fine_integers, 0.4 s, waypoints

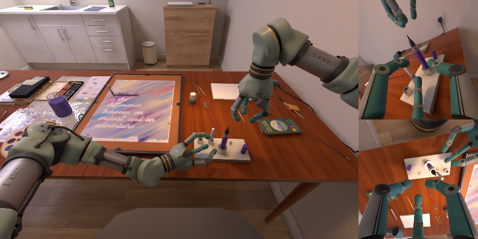R 520 -222 954, 0 0 -100, 65 76 0, 34, tips 0 -25 146, 22 13 147, -22 13 147. L 486 -107 841, 46 -89 0, -89 -46 0, 44, tips 0 30 147, 26 -15 147, -26 -15 146. Base. Head 0 42. Camera 110 0 1310, 74 0 -67, 0 -100 0
52003,-22195,95441,-10871,-29451,33,3406,0,-2503,14645,2154,1265,14684,-2164,1268,14666,48559,-10709,84097,15473,-9444,15479,4436,0,3043,14666,2592,-1465,14672,-2622,-1525,14642,0,0,0,-5,7317

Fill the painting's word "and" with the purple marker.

53294,-31327,97655,-2026,-31304,-11,3412,0,-2456,14642,2143,1256,14689,-2143,1331,14660,49422,-12371,83885,15511,-9424,15497,4440,0,3059,14669,2623,-1475,14680,-2618,-1557,14681,1,7,1,-8,7317
